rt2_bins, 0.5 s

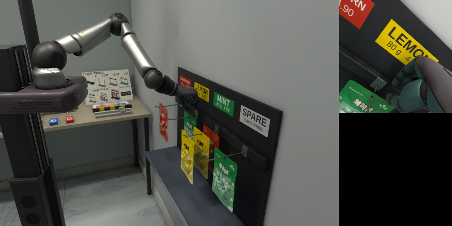R 614 68 1151, 36 11 -93, 88 29 37, 8, tips 15 30 125, 15 63 125, 6 44 74, -10 40 66, -21 39 59. Camera 438 -947 1522, 7 93 -36, 100 -8 0

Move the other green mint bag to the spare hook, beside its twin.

0 128 128 116 126 137 125 234 128 128 128 128 128 128 128 128 128 128 128 128 128 128 128
